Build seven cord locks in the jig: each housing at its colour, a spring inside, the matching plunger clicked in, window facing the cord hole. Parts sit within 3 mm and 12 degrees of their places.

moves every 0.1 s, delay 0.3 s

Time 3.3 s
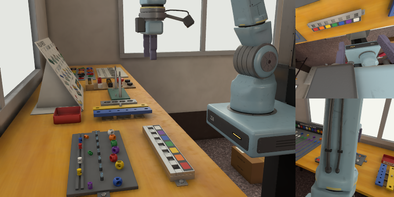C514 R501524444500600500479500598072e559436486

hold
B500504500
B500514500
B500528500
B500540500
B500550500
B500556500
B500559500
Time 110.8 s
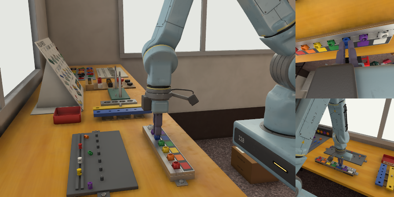C514 R503574438497600498479501598008e539450447

hold
hold
hold
R500498500
R499494499
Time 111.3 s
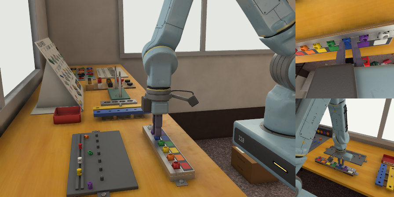C514 R503575438497600498479501598015e539451447

R490492497
R479492495
R466493492500499499500
R456495490
R450498489501499499500
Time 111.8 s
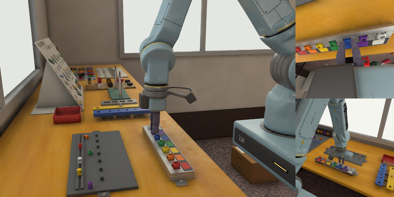C514 R499572436497600498479501598015e539450447

R450500489
R449502488
R450503489500499500500
R455504490
R459505491501499500500
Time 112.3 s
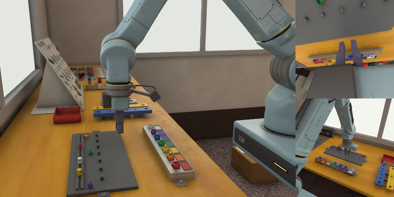C514 R476570431499600499477501597015e531457445

R471508493
R481508495
R491505498500500500500
hold
hold
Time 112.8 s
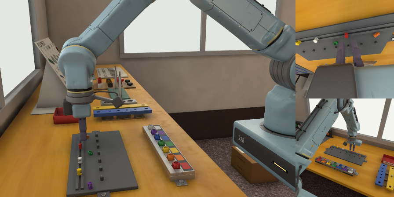C514 R455573427499600500476500597015e518472441

hold
hold
R500504500500503500500
R500507500500506500500
R500507500
R500505500
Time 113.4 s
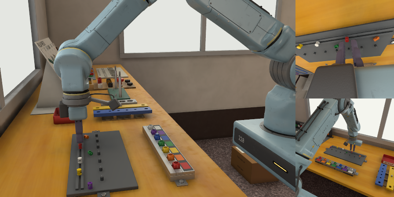C514 R453574426499600500476500597015e517474441

R500502500500501500500
hold
hold
R500500500500500500485
hold
